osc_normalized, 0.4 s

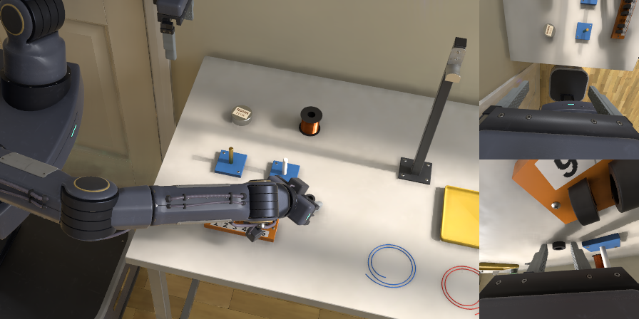R 733 1 16, 35 61 -71, -87 50 0, 42. L 420 150 282, 0 0 -100, 0 -100 0, 110. Camera 781 -871 1268, -14 59 -79, 97 24 1

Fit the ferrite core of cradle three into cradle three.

[-0.001, 0.004, 0.001, -0.005, -0.005, 0.001, 1.00, 0.000, 0.000, 0.000, 0.000, 0.000, 0.000, -1.00]
